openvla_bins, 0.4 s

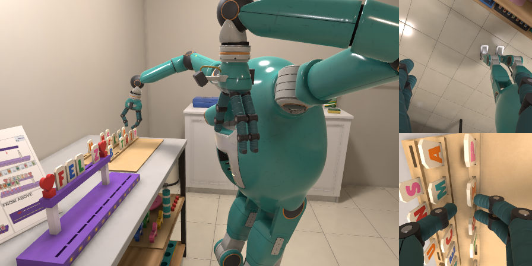R -373 -44 1517, -23 93 29, 96 26 -6, 21, tips 0 -20 146, 12 19 147, -12 19 147. L 67 3 585, 0 96 27, -32 -26 91, 126, tips 0 75 145, 12 -74 147, -12 -74 147. Base. Camera 488, 0 -96 -27

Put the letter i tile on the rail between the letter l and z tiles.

128 149 138 128 127 129 43 128 128 128 128 128 128 128 128 128 128 128 128 128 128 128 255 128 128 128 128 128 128 128 128 128 128 128 128
